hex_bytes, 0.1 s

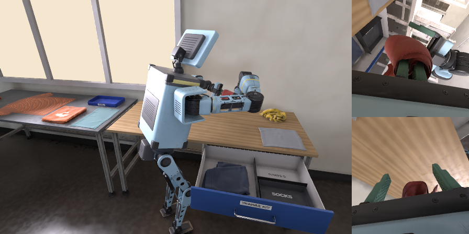R 441 569 1395, -9 97 22, -70 10 -71, 88. L 379 537 1457, 69 20 -69, 21 -97 -8, 9. Base. Camera 1031, -1 44 90, 100 3 0

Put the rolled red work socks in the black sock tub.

793809803800800800001800800800800800800EAD800800800
